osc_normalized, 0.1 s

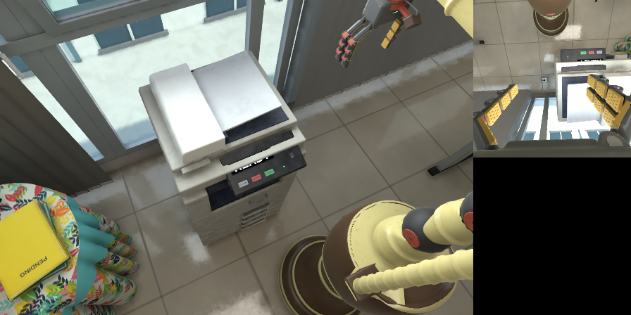R 499 -1 1034, 0 0 -100, 0 100 0, 132. Camera 80 583 1635, 41 -20 -89, -42 -91 1

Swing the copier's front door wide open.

[-0.003, 0.001, -0.052, 0.000, 0.000, 0.000, -1.00]
